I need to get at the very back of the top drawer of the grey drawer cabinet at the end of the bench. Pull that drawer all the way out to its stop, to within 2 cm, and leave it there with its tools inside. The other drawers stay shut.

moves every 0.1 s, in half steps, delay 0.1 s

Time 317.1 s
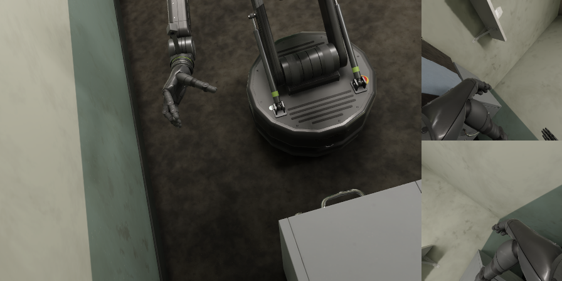C562 R454701375566487426425492435096t515488623i521606624m504606625r487607622l472604602e441694500 L595705362400501490491527596096t515512623i521394624m504394625r487393622l472396602e661695462

hold
R507500496501498504500t500506501i500494501m500494500r500494500l500496502
R516500492501498512500t500511501i500489501m500488500r500488500l500491504
R537502484504496524500t500511501i500488501m500488500r500488500
R560504475504492532500t500512500i500488500m500488500r500488500l500496502
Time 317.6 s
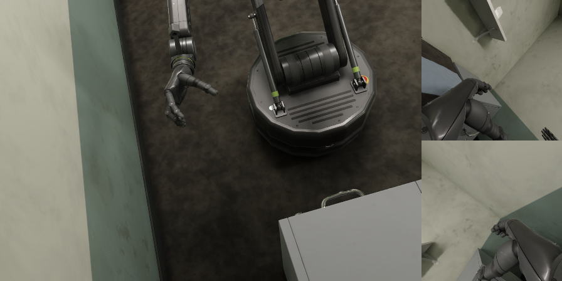C562 R456702374567491426426489434085t515497624i521596626m504597625r488597622l472598605e440695500 L595705362400501490491527596096t515512623i521394624m504394625r487393622l472396602e661695462

R577508468505490538500t500512500i500489500m500488500r500488500l501494503
R582508465506490540500t500512500i500490500m500488500r500488500l501489503
R580510465506492542500t500512500i500489500m500488500r500488500l500485502
R580508467506492542500t500511500i500488500m500488500r500488500l500487500 L502498500
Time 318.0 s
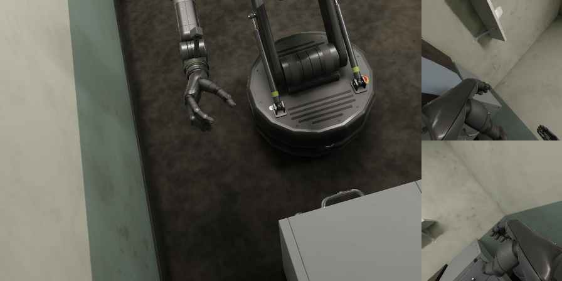C562 R471704367571511431435473429056t515511624i521582626m504582625r488582622l473587609e442700495 L595705362400501490491527596096t515512623i521394624m504394625r487393622l472396602e661695462

R582510467506490540500t500509500i500495500m500495500r500495500l500490500
R582510467506490540500t500502500i500495500m500495500r500496500l500495500
R582512465506490540500t500502500l500497500
R582512465506492540500t500503499i500496499
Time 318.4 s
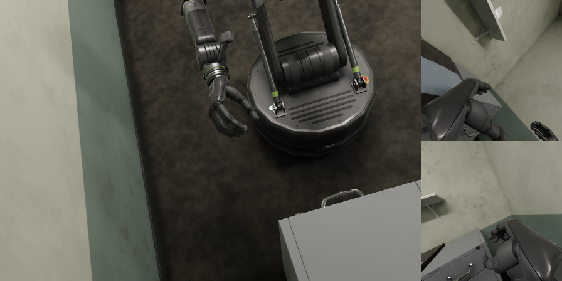C562 R487708361569534436449460424038t515520625i521573626m504573625r488573622l472575609e446708486 L596705362400501490491527596096t515512623i521394624m504394625r487393622l472396602e661695462

R580512465506490540500t501514497i500492498m500496499
R582512465506490540500t500502500i500499500m500499500
R580514465506490540500t500497501i500503501m500501500e517528419
R580516465506492540500e522526416
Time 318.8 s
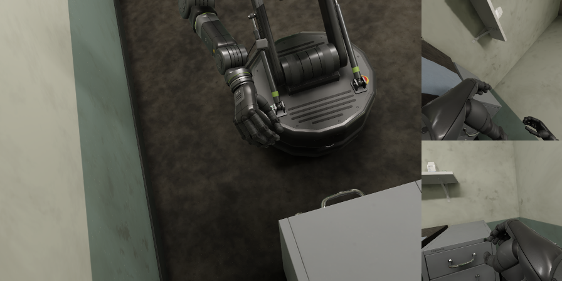C562 R504711354561554442467451419027t515527623i521568625m504570625r488572622l472574609e450716473 L596705362400501490491527596096t515512623i521394624m504394625r487393622l472396602e661695462

R579518464506490542500e527522411
R579518464506490540500e535518411
R579520464506490540500e542514411
R579524464506492540500e548512412
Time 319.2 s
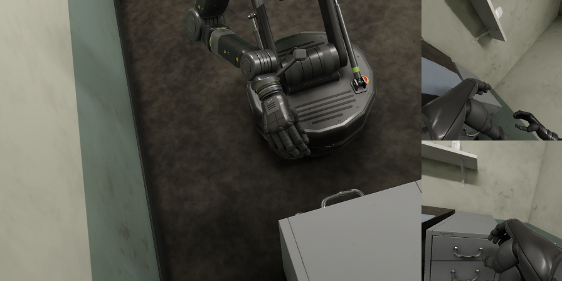C562 R519716347547572448486448416034t515523624i521571626m504571625r488572622l472574609e456721456 L596705362400501490491527596096t515512623i521394624m504394625r487393622l472396602e661695462

R577528462506490540500
R575532463506490540500
R563532464506490540500
R548532471505492538500
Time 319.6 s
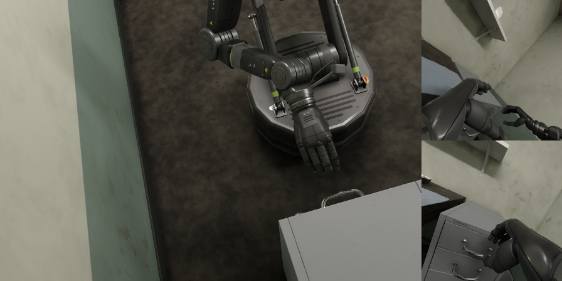C562 R534723339528584454506451413034t515523624i521571626m504571625r488572622l472574609e466722438 L596705362400500490491527596096t515512623i521394624m504394625r487393622l472396602e661695462

R531526478504492534500
R516518488502494526500
R505510495501496514500
hold
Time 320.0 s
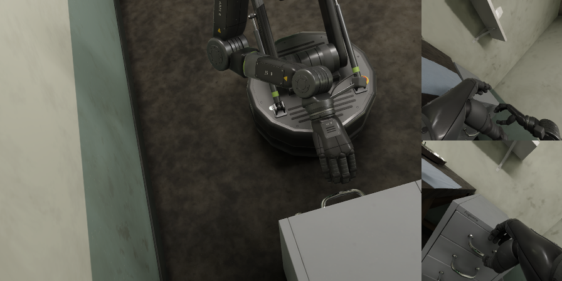C562 R539728335511590457520456413034t515523624i521571626m504571625r488572622l472574609e473721428 L596705362400500490491527596096t515512623i521394624m504394625r487393622l472396602e661695462

hold
R498498500500500500500 L498498500
hold
R500500500
R501512496
R501524489
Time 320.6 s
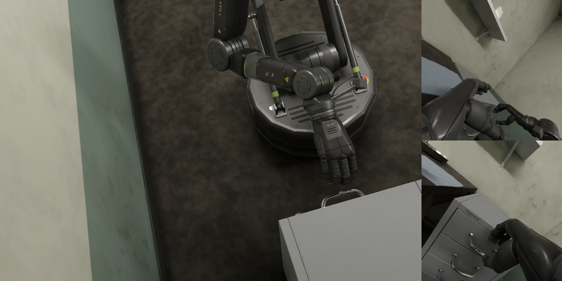C562 R539729335510590458521456413034t515523624i521571626m504571625r488572622l472574609e473721427 L596705362400500490491527596096t515512623i521394624m504394625r487393622l472396602e661695462

R502540483
R503548479
R505550478
R505546478
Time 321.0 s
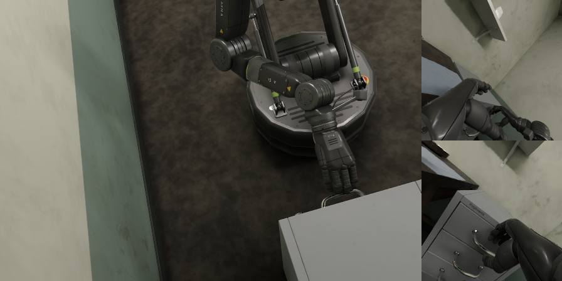C562 R540738331510590458521457412034t515523624i521571626m504571625r488572622l472574609e475721428 L596705362400500490491527596096t515512623i521394624m504394625r487393622l472396602e661695461

R504540483
R502530485t500504500i500496500m500497500r500496500l500496500
R500520490t500505500i500494500m500495500r500495500l500495500
R499510494t500505500i500494500m500495500r500495500l500495500
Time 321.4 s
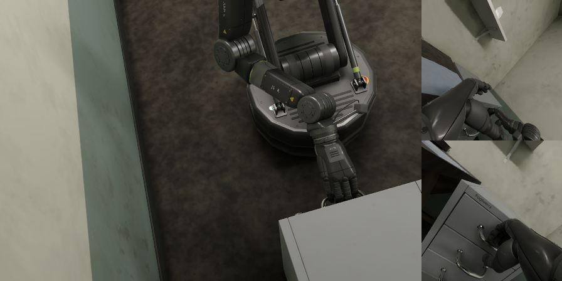C562 R541745327510590458521457412030t515524624i521569626m504570625r488570622l472572609e478721427 L596705362400500490491527596096t515512623i521394624m504394625r487393622l472396602e661695461

R500506498t500504500i500494500m500495500r500495500l500495500
Rt500504500i500494500m500495500r500495500l500495500
R500500500t500504500i500494500m500495500r500495500l500495500
Rt500504500i500494500m500495500r500495500l500495500
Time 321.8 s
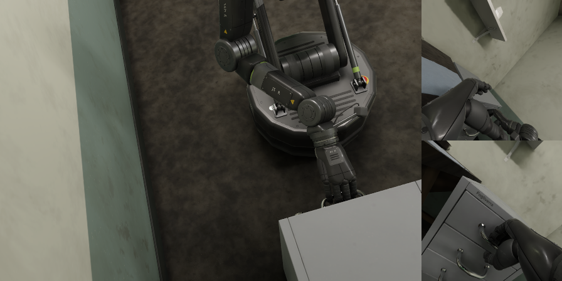C562 R541747326510590458521456413017t515530624i521561626m504563625r488563622l472565609e478722427 L596705362400500490491527596096t515512623i521394624m504394625r487393622l472396602e661695462

Rt500504500i500494500m500495500r500494500l501500500
Rt499504500i500493500m500495500r500494500l500501500
Rt499505500i500497499m500495500r500494500l500501500
R498498507t500505500i500498499m500495500r500494500
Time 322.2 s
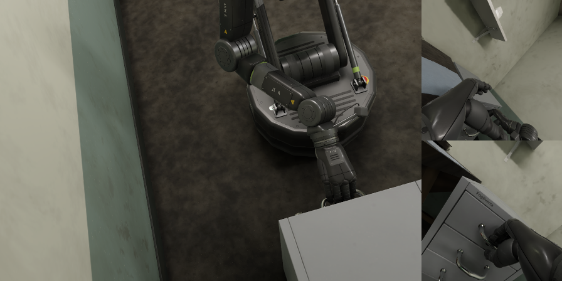C562 R541747326510590457521456413007t515535624i521557627m504557625r487557622l472565609e478721427 L596705362400500490491527596096t515512623i521394624m504394625r487393622l472396602e661695462

R495500514t500505500m500495500r500500499
R492498527500498500500t500505500m500496500r500500499
R489498540t500501500i500496499m500500499r500497499l500499500e473504525
R486498557498496499500t501509496i499489496m500497498r501496498
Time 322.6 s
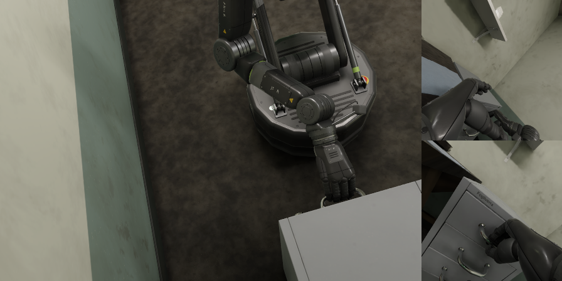C562 R540747329510590458522456413000t515541625i521559627m504552626r487558623l472566610e477722428 L596705362400500490491527596096t515512623i521394624m504394625r487393622l472396602e661695462

R481498573498496499500t503521490i498482493m500494496r501494497l500498499
R478498584498496499500t504530483i498477490m501491495r501493497l500497499
R476498593498494500500t504529483i499478490r501495498
R475496597498494500500
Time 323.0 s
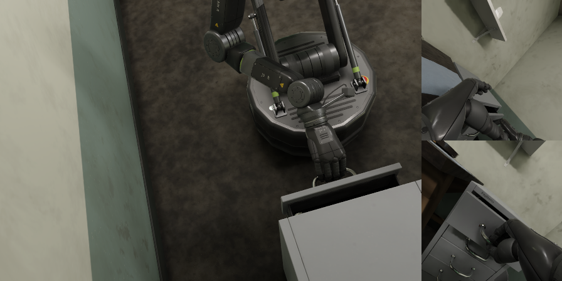C562 R537747343512589457524455414000t516546622i521555626m504549623r488554621l472563609e470723438 L596705362400500490491527596096t515512623i521394624m504394625r487393622l472396602e661695462

R475496599498494499500
R475496599498494499500r500497499l501499500e453488582
R475496599498494499500e451482583
R475496599498494499500i500478490r500498499e455476585
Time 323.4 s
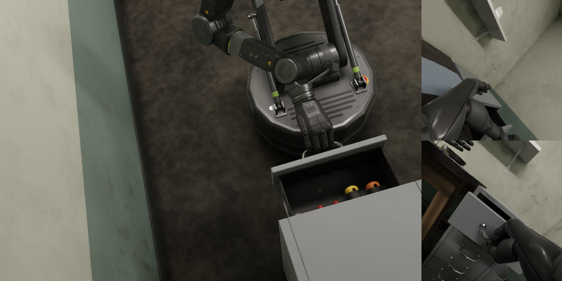C562 R532747362514589456528454416000t516546622i520555626m505549623r488553621l473563609e461722455 L596705362400500490491527596096t515512623i521394624m504394625r487393622l472396602e661695462

R475496599498494499500l500499500e461472590
R475494597498494500500m500494497e463466592
R473496599498494500500t503527484r500499500e466458595
R473496599496494499500i500477489e472450600
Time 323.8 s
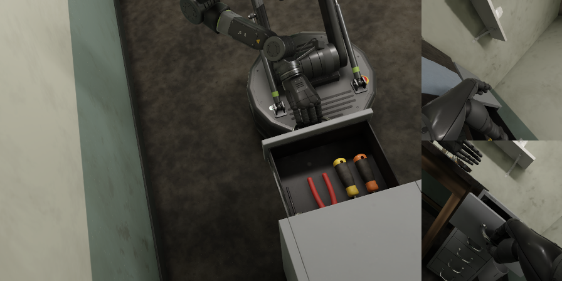C562 R528747382517588456531453418000t516546622i520555626m505548623r488552620l473562609e453717473 L596705362400500490491527596096t515512623i521394624m504394625r487393622l472396602e661695461

R473496599498494499500l500499500
R476494593498494499500r500497499
R479494582498494499500
R482494568
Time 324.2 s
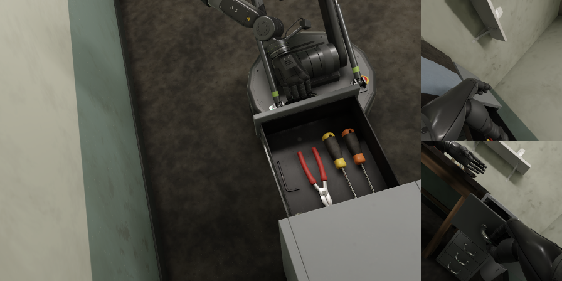C562 R523747400519587455533451420000t516546622i520555626m505548623r488551620l473561609e449707493 L596705362400500491491527596096t515512623i521394624m504394625r487393622l472396602e661695461

R486494557
R488494544500498500500
R490496535
R491496529
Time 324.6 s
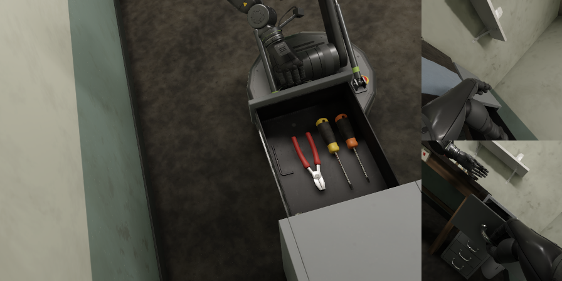C562 R521747411520587455535450420000t517546622i520555626m505547623r488550620l473561609e452697507 L596705362400500490491527596096t515512623i521394624m504394625r487393622l472396602e661695461

R492494525t501527484r501498499
R495494520
R494494518
R495496514
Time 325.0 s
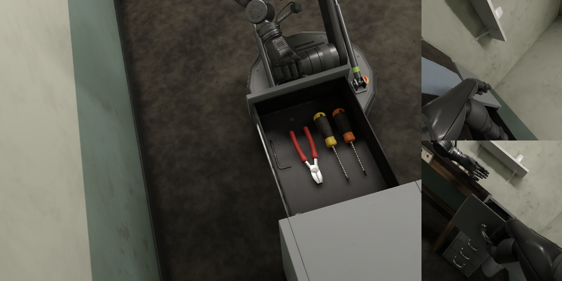C562 R520747415520587454535450420000t516546622i520556626m505547623r488550620l473561609e455693514 L596705362400500490491527596096t515512623i521394624m504394625r487393622l472396602e661695461

Rt503528484i499477490r500498499
R497494513
hold
R499494513
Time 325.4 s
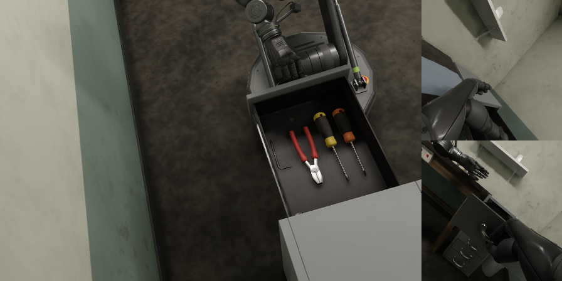C562 R519747415520587455534450420000t518548621i523558626m505548623r488551621l473561609e456692515 L596705362400500490491527596096t515512623i521394624m504394625r487393622l472396602e661695461

Rt501519490i497482493m500496498r500498499
R499494511t500506498i499495499m500499500r500499500
R500492508t500499500i501500500m500501500r500501500l500501500
Rt500499500i501500500l500501500
R500492506t500498500i500499499m500501499r500501499l500502500
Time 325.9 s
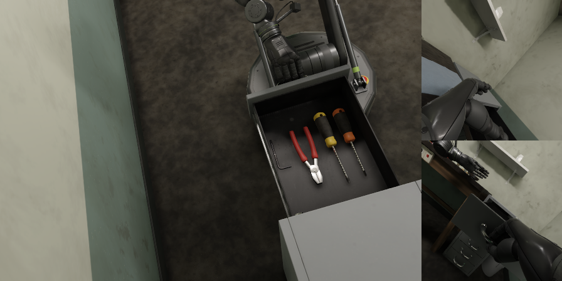C562 R519747416520587455535451420000t518546622i523562628m504550624r488553621l473562609e456692515 L596705362400501490491527596096t515512623i521394624m504394625r487393622l472396602e661695462

R499490504t500498500i500499499m500501499r500501499l500503500
R499486504t499492500i500502498m500507499r500505500l500506500e495492503
R500484506t498482501i499507498m500509498r500511500l500511500e495490505
R497480511t497479501i499506498m500513499l500508500e497482511
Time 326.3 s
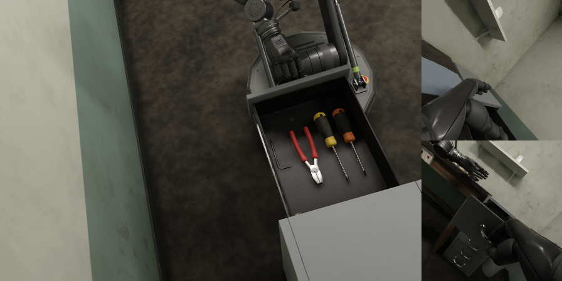C562 R519746416520587455535450421006t517540622i523565626m504558625r487559622l473567609e454691515 L596705362400501490491527596096t515512623i521394624m504394625r487393622l472396602e661695461

R492470518t498489502i498503499m500512500r500508499l500503500e494470518
R482462519t499498501i499499500r500503500l500498500e487458522
R460460514500496500500i500498501m500500501l500496500e469444518
R436462508500492500500t500495500i500504500m500502500r500505500l500503500e459434508
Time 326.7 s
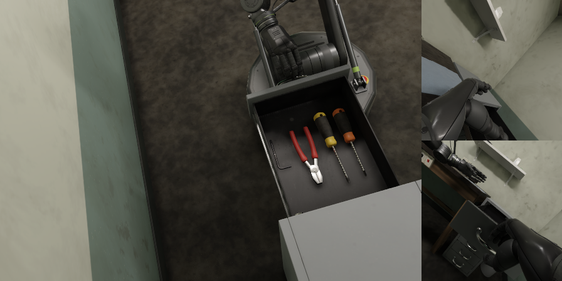C562 R517739420520587455535450421029t515526624i521569625m504571625r487568621l473572609e453686518 L596705362400500490491527596096t515512623i521394624m504394625r487393622l472396602e661695461

R419470500500490500500t500489500i500510500m500508500r500511500l500509500e450430504
R416474492498488499500t500484500i500515500m500514500r500513500l500512500e461440502
R424474486496488499500t500483500i500516500m500516500r500515500l499516499e496458516
R429478489498488500500t500482500i500517500m500517500r500517500l499516497e544484534
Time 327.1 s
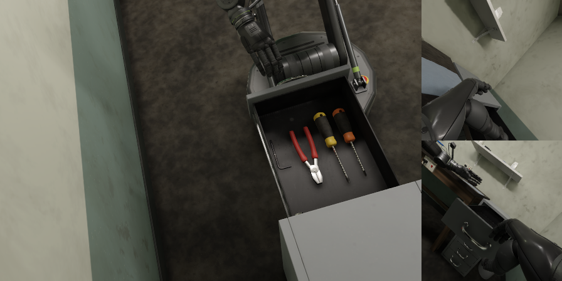C562 R501733419524586455541449424053t515513624i521581626m504581625r487580622l473582609e444672519 L596704362400501490491527596096t515512623i521394624m504394625r487393622l472396602e661694461

R426480492502488501500t500482500i500517500m500517500r500518500l499515495e554498536
R419474491502488500500t500483499i500516499m500517501r500515500l500513494e530498519
R418466488500486498500m500511500e500498500
R418462486500486500500i500504499r500507500e498506499
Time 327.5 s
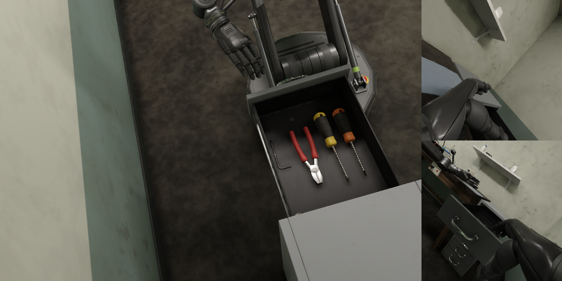C562 R486728418528586458548449428096t515490624i521604625m504604626r487602622l472602603e451670524 L596704362400500490491527596096t515512623i521394624m504394625r487393622l472396602e661695461

R422460485500486500500r500504500e500524494
R431458487500486500500e503534489
R446466489498488499500e499532486
R463478493500490500500e495524487
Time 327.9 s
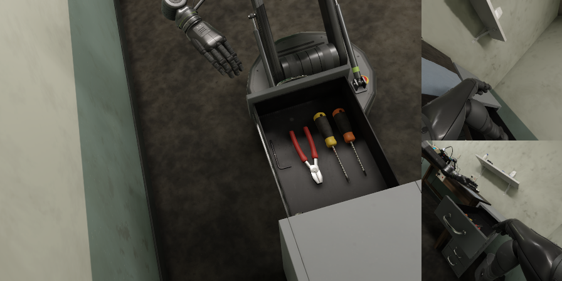C562 R471720416532586460554449433096t515488623i521606624m504606625r487607622l472604602e450673523 L596704362400501490491527596096t515512623i521394624m504394625r487393622l472396602e661695461

R480486495500492500500
hold
hold
hold
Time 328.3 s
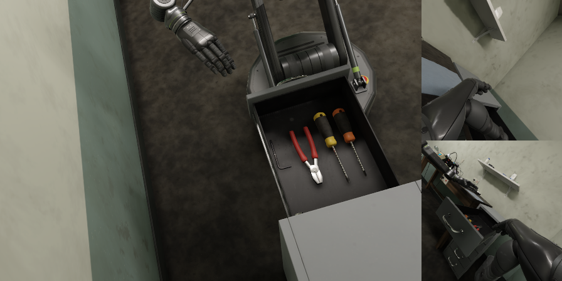C562 R468718415534586462557449436096t515488623i521606624m504606625r487607622l472604602e449676521 L595705362400501490491527596096t515512623i521394624m504394625r487393622l472396602e661695461

hold
hold
R501498498
hold
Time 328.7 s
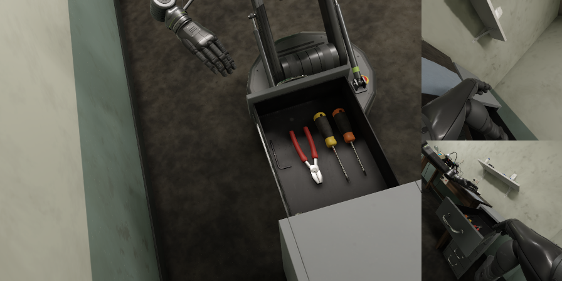C562 R468718415534586462557449436096t515488623i521606624m504606625r487607622l472604602e449676521 L595705362400501490491527596096t515512623i521394624m504394625r487393622l472396602e661695461

hold
R501500498
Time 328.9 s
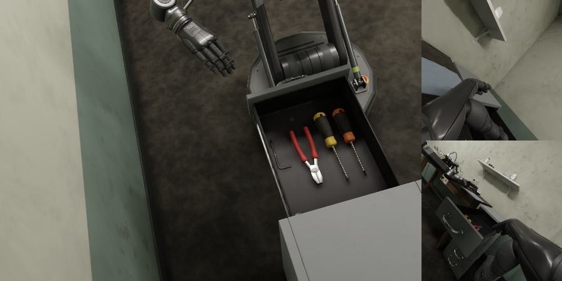C562 R468718415534586462557449436096t515488623i521606624m504606625r487607622l472604602e449676521 L595705362400501490491527596096t515512623i521394624m504394625r487393622l472396602e661695461

done
